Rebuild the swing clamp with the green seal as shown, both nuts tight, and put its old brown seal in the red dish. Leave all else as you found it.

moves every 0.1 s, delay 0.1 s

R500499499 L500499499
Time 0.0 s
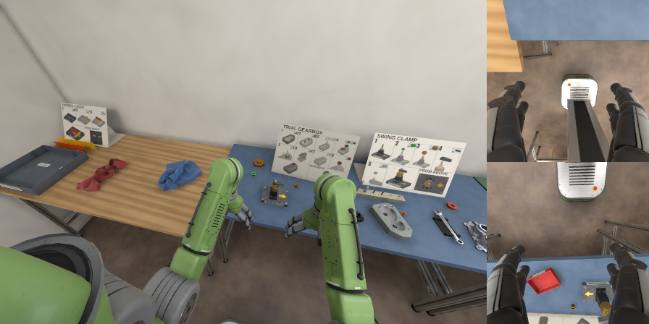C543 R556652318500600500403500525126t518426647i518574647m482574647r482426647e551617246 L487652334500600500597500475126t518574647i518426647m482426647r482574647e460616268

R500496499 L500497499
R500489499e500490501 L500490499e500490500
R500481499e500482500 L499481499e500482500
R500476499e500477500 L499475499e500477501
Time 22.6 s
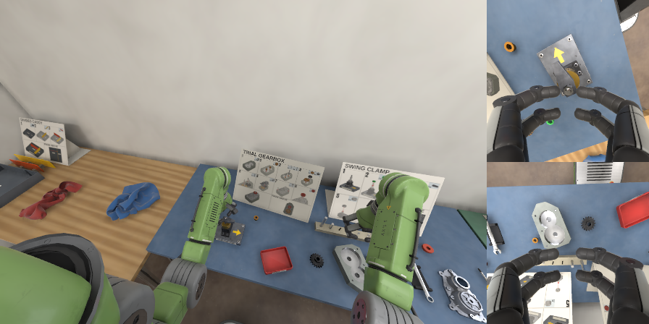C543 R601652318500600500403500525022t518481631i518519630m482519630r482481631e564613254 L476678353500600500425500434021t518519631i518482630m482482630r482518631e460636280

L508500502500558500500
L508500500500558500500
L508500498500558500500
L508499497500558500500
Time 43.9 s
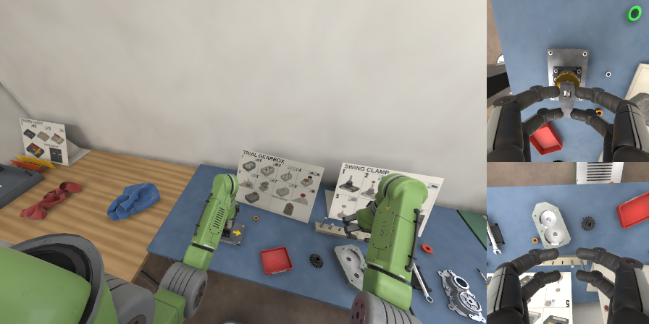C543 R601653318500600500403500525022t518481631i518519630m482519630r482481631e565615255 L483683349500600500525500597018t518516630i518482630m482487631r482512630e461633276

L500486499
L500477499
L502472499500501500500
L509477498500505500500
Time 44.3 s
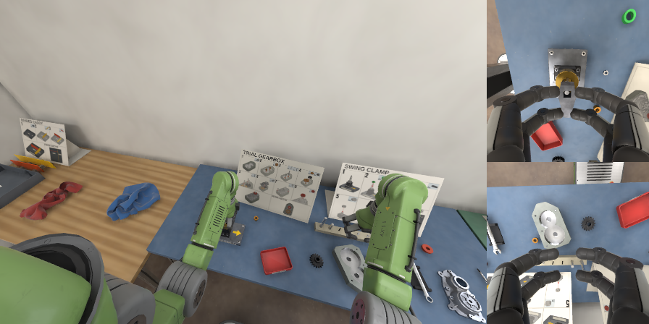C543 R601653318500600500403500525022t518481631i518519630m482519630r482481631e565615254 L483678349500600500525500597018t518516630i518482630m482487631r482512630e461631276

L519489497499510500500
L533504496499517500500
L545516495500522500500
L552532494500526500500e518506505
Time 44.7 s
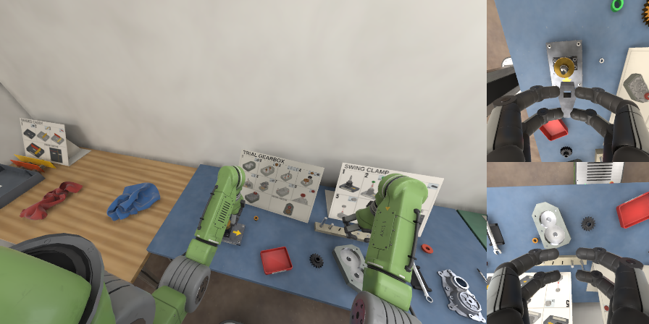C543 R601653318500600500403500525022t518481631i518519630m482519630r482481631e565615255 L491673348500600500538500593018t518516630i518482630m482487631r482512630e464628278

L553544494500528500500
L545552494500524499500
L534553495501517498500
L519551496501510498500
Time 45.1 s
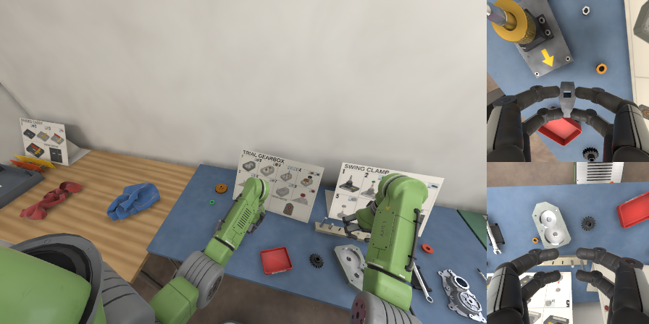C543 R601653318500600500403500525022t518481631i518519630m482519630r482481631e564615254 L511689346499600499568502573018t518516630i518482630m482487631r482512630e471631281

L508545498
L501533499
L499520499
L499510499501500499500
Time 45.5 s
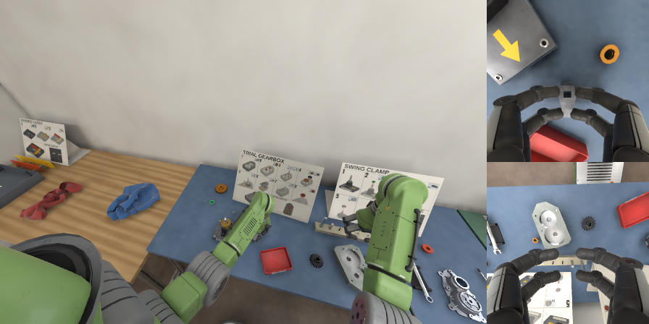C543 R601653318500600500403500525022t518481631i518519630m482519630r482481631e564615254 L517708345499600499574501567018t518516630i518482630m482487631r482512630e474635282

L499505499t500497499i500505498m500506497r500495497
Lt500499499i500502499m500502499r500498499
L499501499501500500500t500501500i500499500m500499500r500501500
L499500499t500502500
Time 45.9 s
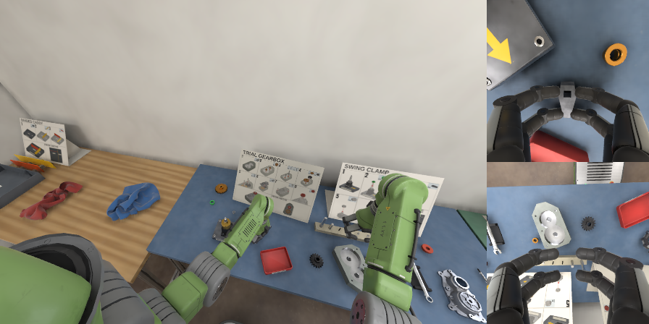C543 R601653318500600500403500525022t518481631i518519630m482519630r482481631e564615255 L517710345500600499575500567018t518516630i518482630m482487630r482512630e474636282

L499500499t500502500i500498500m500498500r500502500
Lt500502500i500497500m500497500r500503500
Lt500505500i500494500m500492500r500508500
Lt500505500i500494500m500492500r500510500
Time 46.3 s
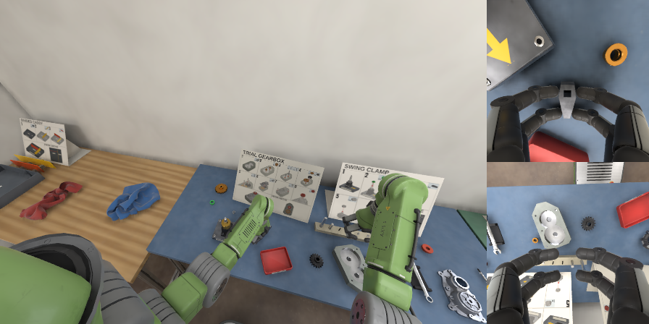C543 R601653318500600500403500525022t518481631i518519630m482519630r482481631e564615254 L517711345500600500575500567024t518519630i518479630m482484631r482515630e474636282

Li500497500
Li500500501
Li500501500
Li500501500
hold
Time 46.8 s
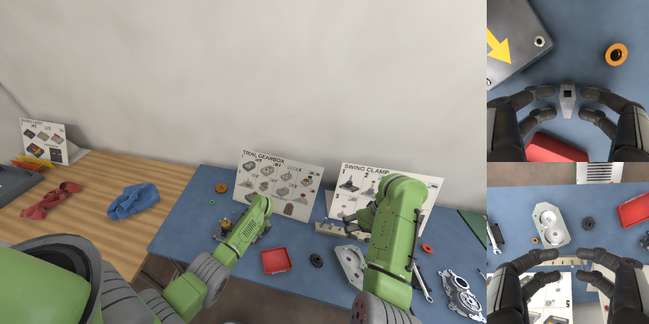C543 R601653318500600500403500525022t518481631i518519630m482519630r482481631e564615254 L517711345500600500575500567032t518524630i518476630m482476631r482524630e474636282

hold
L499492499t501503500i500498500m500497500r500503500
L498483499500502500500t501504500i500496500m500496500r500504500
L493468500500510500500m500496500
L485455501500520500500i500498500
L472445503500535500500
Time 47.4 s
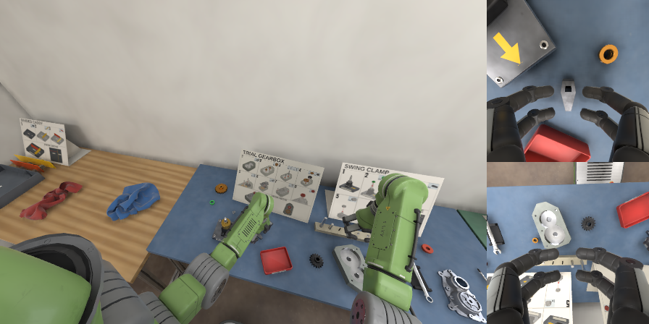C543 R601653318500600500403500525022t518481631i518519630m482519630r482481631e564614254 L516704345500600500578500562039t519527630i518473631m482473631r482527630e473635281

L461441504499549500500
L450444505499557501500
L443452506499560501500
L444469505499559501500
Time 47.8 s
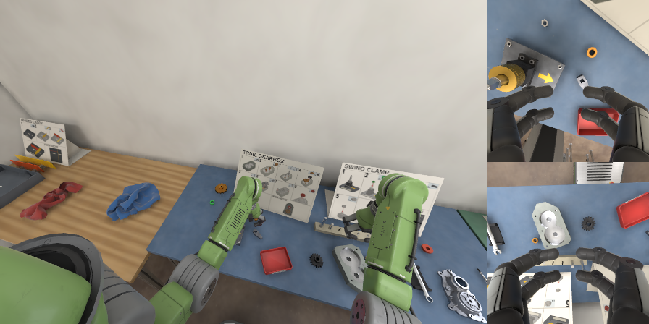C543 R601653318500600500403500525022t518481631i518519630m482519630r482481631e564615255 L502681347501600501600499506040t519528630i518472631m482472631r482528630e466628278

L451484505499557501500
L464504503499546501500
L476519502499534501500
L487534500500518501500
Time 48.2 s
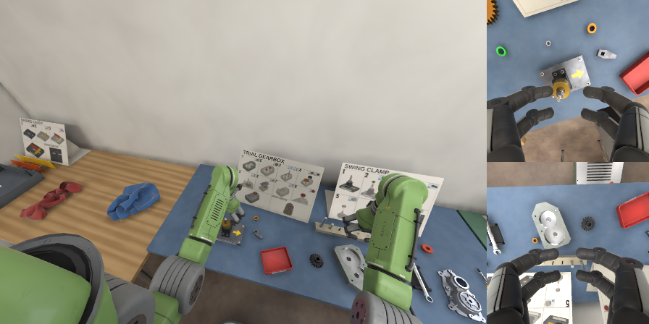C543 R601653319500600500403500525022t518481631i518519630m482519630r482481631e565615255 L483674350501600500576499435040t519528630i518472631m482472631r482528630e461621276

L495540500
L499534499
L500522499
L500511499501500500500
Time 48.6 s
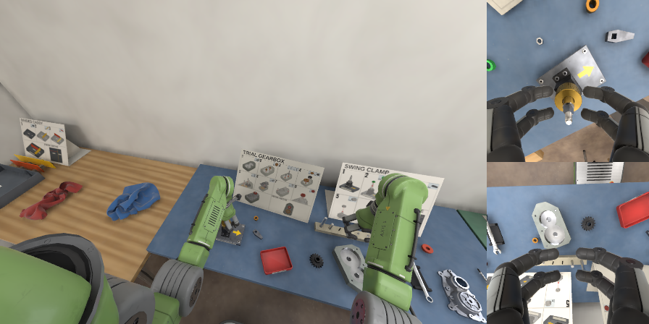C543 R601653318500600500403500525022t518481631i518519630m482519630r482481631e565615254 L479688350500600499564499423040t519528630i518472631m482472631r482528630e459626275

L499505499t500496500i500503500m500503500r500497500
L499501499t500494500i500505500m500505500r500495500
Li500505500m500505500
Li500505500m500505500r500495500
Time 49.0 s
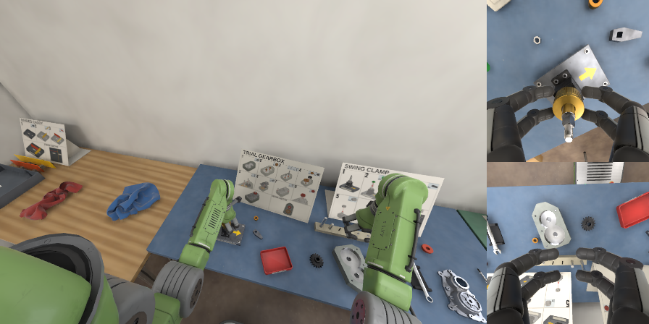C543 R601653318500600500403500525022t518481631i518519630m482519630r482481631e565615255 L479692350500600500564500423034t519524630i518474631m482474631r482526630e459628275

Li500505500m500505500r500495500
Lt500499500i500505500m500505500r500500501
Lt500498500i500505500m500505500r500501500
Lt500497500i500505500m500500499
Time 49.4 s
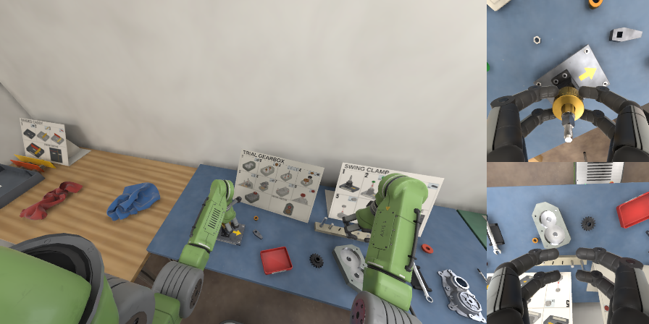C543 R601653318500600500403500525022t518481631i518519630m482519630r482481631e564615255 L479692350500600500564500423025t519521630i518480631m482479631r482522631e459628275

L500500499t500497500i500501500m500499499
Lt500500499i500502498m500504498r500496498
Lt500498498i500506497m500509497r500492497
Lt500496498i500509496m500512496r500490496
Li500509496m500512495r500490496
Li500508496m500511495
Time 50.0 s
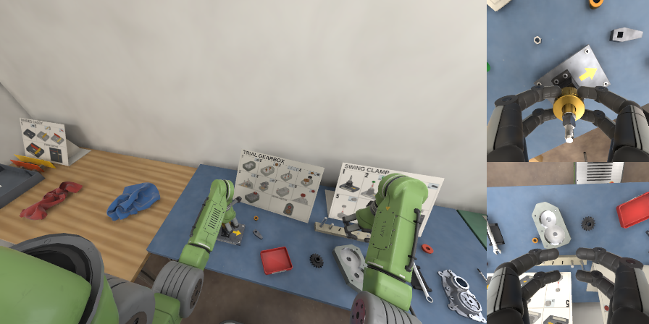C543 R601653318500600500403500525022t518481631i518519630m482519630r482481631e565615254 L479692350500600500564500423021t519520630i518483630m482480631r482523630e460628275

Lt499495497i500509495m500512494r500489495
hold
Lt500494497i500510494m500513494r500488495
L500499498500498500500t500493496i500511494m500514493r500486494
L499499498500486500500
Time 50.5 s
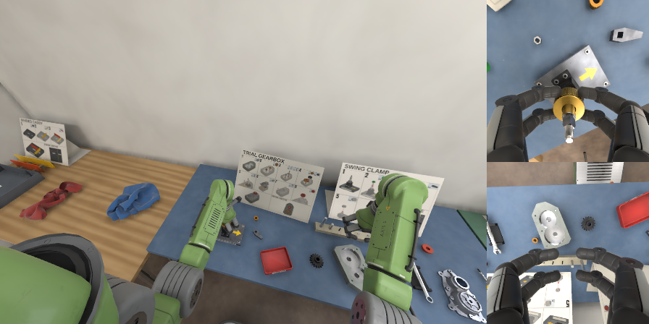C543 R601653318500600500403500525022t518481631i518519630m482519630r482481631e565615254 L479692350500600500564500424021t519520630i518484630m482480631r482523630e459628275

L499499498500471500500
L499499498500456500500
L499499498500446500500e500503501
L499499498500441500500
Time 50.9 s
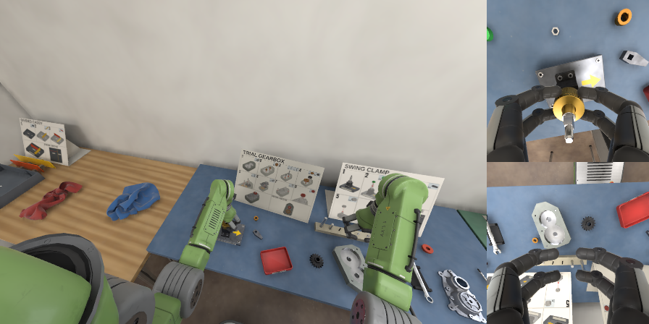C543 R601653318500600500403500525022t518481631i518519630m482519630r482481631e565615254 L479692350500600500591500459021t518520630i518484630m482480631r482523630e459629275

L500499498500440500500
L500499497500439500500
L500499497500439500500
L501499497500439500500
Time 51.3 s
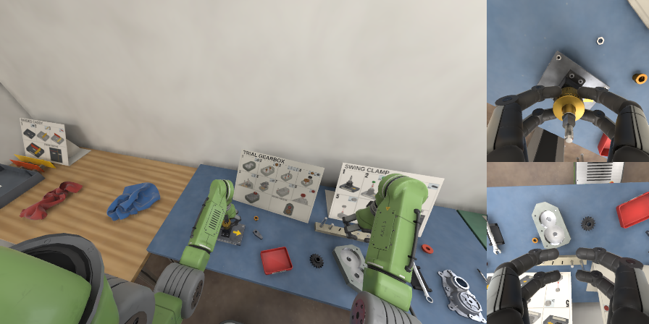C543 R601653318500600500403500525022t518481631i518519630m482519630r482481631e565615254 L479692349500600500591500541021t518520630i518484630m482480631r482523630e460631275

L501499498501440500500
L501499498500440500500
L502499498500440500500
L502499498500440500500
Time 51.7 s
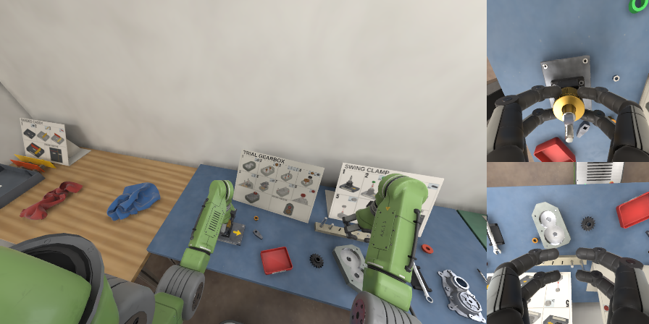C543 R601653318500600500403500525022t518481631i518519630m482519630r482481631e565615255 L479692349500600500530500595021t518520630i518484630m482480631r482523631e460634275

L502499499500440500500
L502499499500440500500
L502499499500440500500
L502499500500440500500
